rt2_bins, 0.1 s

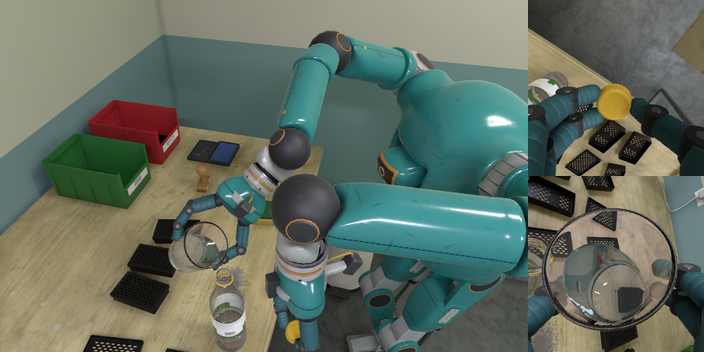R 622 222 235, 74 28 -61, 68 -35 65, 68, tips 0 -46 145, 12 40 146, -12 39 146. L 486 414 253, 0 0 -100, -15 99 0, 22, tips 0 20 145, 12 -21 146, -12 -18 146. Camera 567 709 778, -10 -77 -63, -99 14 -1

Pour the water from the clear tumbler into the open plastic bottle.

0 127 129 128 125 124 127 148 128 128 128 128 128 128 128 128 128 128 128 128 128 128 128 240 128 128 128 128 128 128 128 128 128
